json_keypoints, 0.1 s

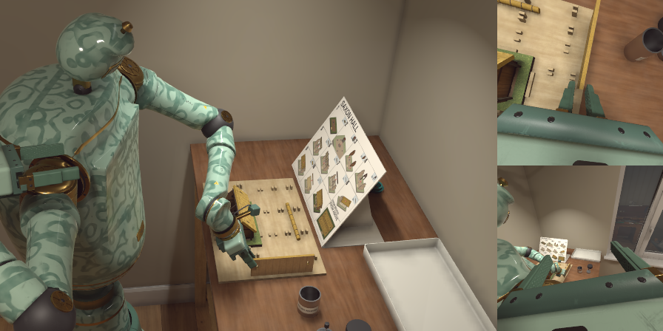R 108 -296 624, 84 53 -8, 53 -82 20, 110. L 412 110 67, 48 13 -87, 27 -96 0, 20. Base. Camera 500 -1187 1276, -7 82 -57, 99 11 5
{"right": {"points": [6.6, -359.2, 633.5, 73.2, -242.3, 611.0, 142.6, -349.0, 637.6]}, "left": {"points": [354.4, 93.6, 170.9, 417.7, 90.2, 67.1, 407.0, 129.0, 67.1]}, "base": [0.0, 0.0, 0.000]}

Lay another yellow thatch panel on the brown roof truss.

{"right": {"points": [6.5, -359.1, 633.6, 73.2, -242.2, 611.0, 142.6, -348.8, 637.7]}, "left": {"points": [354.5, 93.8, 152.6, 417.9, 90.1, 48.8, 407.3, 129.0, 48.7]}, "base": [0.2, 0.0, 0.000]}
